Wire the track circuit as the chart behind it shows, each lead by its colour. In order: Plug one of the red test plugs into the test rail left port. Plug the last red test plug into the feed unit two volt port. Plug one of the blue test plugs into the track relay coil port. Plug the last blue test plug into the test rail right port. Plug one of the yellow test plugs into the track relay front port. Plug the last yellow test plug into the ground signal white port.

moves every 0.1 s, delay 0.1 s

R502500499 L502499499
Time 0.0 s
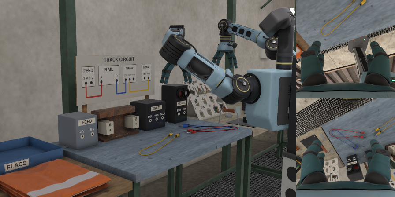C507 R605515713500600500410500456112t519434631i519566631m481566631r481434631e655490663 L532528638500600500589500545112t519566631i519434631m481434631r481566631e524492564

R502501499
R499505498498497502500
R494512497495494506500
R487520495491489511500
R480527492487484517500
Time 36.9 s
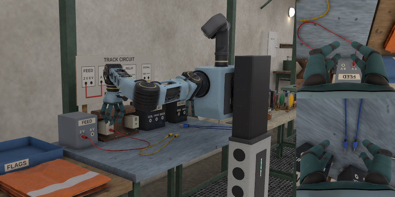C507 R563588751500600500489500401074t519457631i519546631m481546631r481454631e637553752 L463569614498600501434499425025t519521631i519479631m481479631r481521631e499536548

Ri500495500m500495500r500505500 L519492494
Rt500505500i500493500m500493500r500507500
Rt500511499i500484499m500484499r500516499
Rt500500501i500499500m500499500r500501500
Rt500497500i500502500
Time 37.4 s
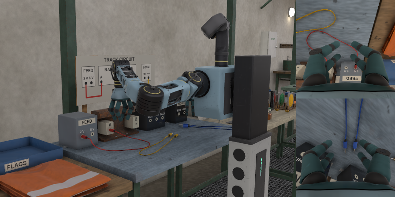C507 R563588751500600500490500401059t519463631i519538631m481538631r481462631e637552752 L469567612500600500433500425025t519521631i519479631m481479631r481521631e500538547

L501499500
hold
Rt500501500i500499500m500499500r500501500
R501501500t500505500i500492500m500491500r500509500
R501503500500501500500i500495500m500495500r500505500
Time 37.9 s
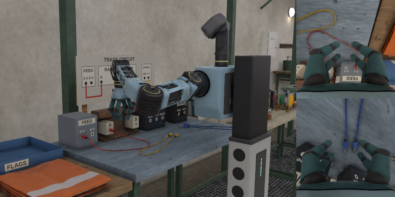C507 R563588751500600500490500401060t519462631i519538631m481538631r481462631e637552752 L469566612500600500434500425025t519521631i519479631m481479631r481521631e500538547

R501506500t500507499i500490499m500490499r500510499
R501507499t500517497i500476495m500477495r500523495
R501508499t500504499i500494499m500494499r500506499
R501509499500501500500t500511498i500484496m500484496r500516496
R501510500t500497502i500507502m500507502r500493502
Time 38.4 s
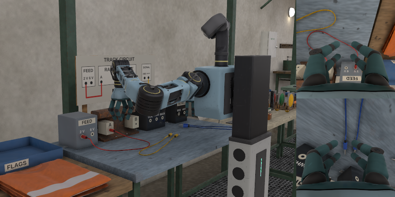C507 R563591751500600500489500401032t519474629i519522629m481522629r481478629e638553751 L469566612500600500433500425025t519521631i519479631m481479631r481521631e500538547

R501512500i500504502m500504502r500496502
R501513500500501500500t500498502
R502513500t500504500i500500501m500500501r500500501
R502512500500502501500t500507499i500490498m500490498r500510498
R501512499t500504500i500496500m500496500r500504500
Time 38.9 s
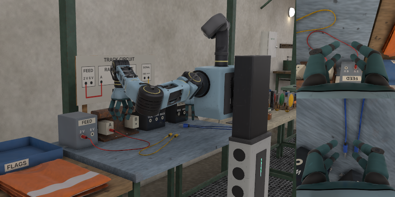C507 R563596751500600500487500401030t519477631i519523631m481523631r481477631e639554750 L469566612500600500433500425025t519521631i519479631m481479631r481521631e500538547

R501511499t500506499i500491498m500491498r500509498
R501511499501501500500t500514495i500480492m500480492r500520492
R501511500t500504499i500495499m500495499r500505499
R501512500t500497501i500506502m500506502r500494502
R501514500
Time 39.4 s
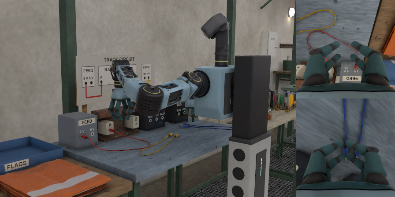C507 R563601751500600500485500401010t519485629i519511628m481511628r481489628e639555750 L469566612500600500433500425025t519521631i519479631m481479631r481521631e500538547

R501515499t500500502i500503503m500503503r500497503
R501514499
R501511499
Rt500503499i500496499m500496499r500504499
R501503500t500509497i500487495m500487495r500513495
